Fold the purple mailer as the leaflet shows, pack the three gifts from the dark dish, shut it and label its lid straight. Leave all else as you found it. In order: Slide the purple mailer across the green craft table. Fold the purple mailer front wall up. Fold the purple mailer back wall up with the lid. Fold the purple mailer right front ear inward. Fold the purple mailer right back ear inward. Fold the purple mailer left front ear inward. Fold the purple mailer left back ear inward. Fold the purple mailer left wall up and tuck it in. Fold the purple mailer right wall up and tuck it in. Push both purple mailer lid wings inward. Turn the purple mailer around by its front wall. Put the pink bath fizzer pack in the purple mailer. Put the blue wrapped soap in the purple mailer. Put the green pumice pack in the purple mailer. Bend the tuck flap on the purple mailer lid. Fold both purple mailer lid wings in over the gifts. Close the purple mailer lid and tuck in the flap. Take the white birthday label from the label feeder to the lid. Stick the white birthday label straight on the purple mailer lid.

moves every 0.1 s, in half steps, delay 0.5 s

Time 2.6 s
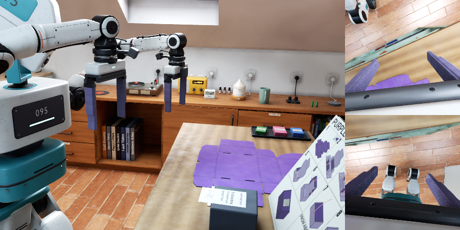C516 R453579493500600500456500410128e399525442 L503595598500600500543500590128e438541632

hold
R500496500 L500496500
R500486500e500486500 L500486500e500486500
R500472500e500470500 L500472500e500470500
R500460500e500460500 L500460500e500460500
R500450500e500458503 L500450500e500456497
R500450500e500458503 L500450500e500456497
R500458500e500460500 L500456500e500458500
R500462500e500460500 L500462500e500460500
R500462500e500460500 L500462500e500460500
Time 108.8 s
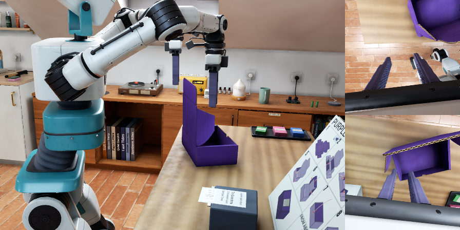C516 R537578543502600499532500595030e495507481 L501571614503600499490500401061e442511663

R530512519500558500500 L476498541501514501500
R527512519501558499500 L489498517
R528516517503558500500
R528524517501556501500
R525548514500542500500
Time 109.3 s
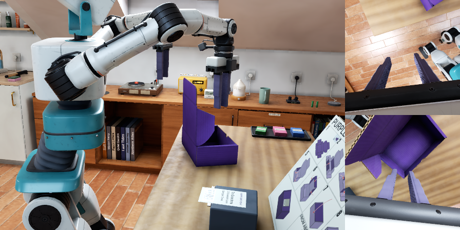C516 R544581549501600499578500563030e496509492 L487570635501600499466500406061e425521674

R521580510500520500500 L501502501
R518592504e517554503
R514580500e516548499
R508552500
R504522501
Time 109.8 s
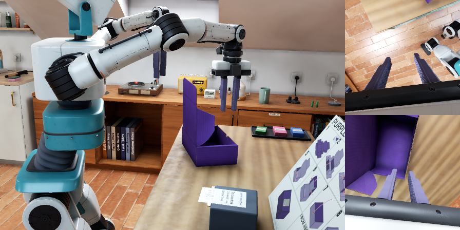C516 R552590554499600500599501515030e498517502 L486570637500600500463500407061e424522675

hold
R500500500
hold
R501516501500498500500
R503546509500494500500
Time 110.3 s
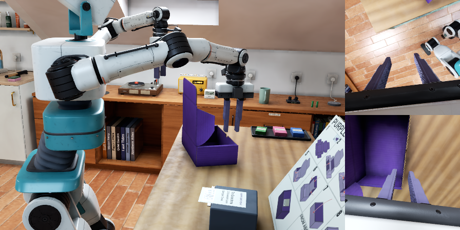C516 R555605554499600500599501515030e501527503 L486570637500600500463500407061e424522675

R504564510500494500500 L500500500
R503560506
R501540501500498497470
R500516500
R500502500500500500500
hold
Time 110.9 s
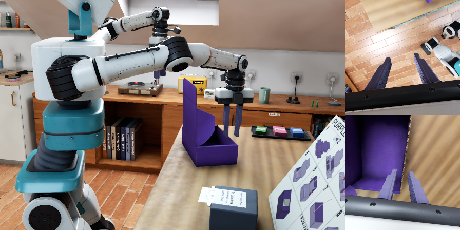C516 R555615555499600500598501518030e501532505 L486570637500600500463500407061e424522675

hold
hold
R497488500500490500500
R493466499500470500500
R490458496500454500500
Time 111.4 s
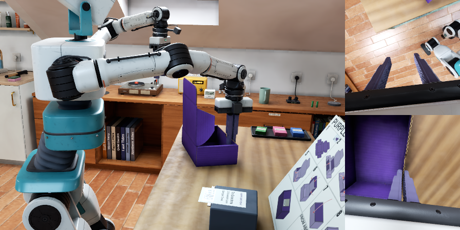C516 R555618555500600500598500519002e502535505 L486570637500600500463500407061e424522675

R486470494501448501500
R485488493501446501500
R483492494500444500500
R480494494499444501500
R477494494500444503500
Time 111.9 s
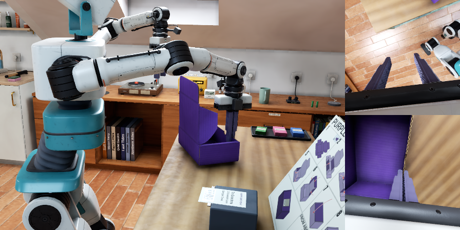C516 R553612555500600500590500543002e502531503 L486570637500600500463500407061e424522675

R475498491501444501500
R472500491500446500500
R469500491499446501500
R470498490499444501500
R470498490500444503500
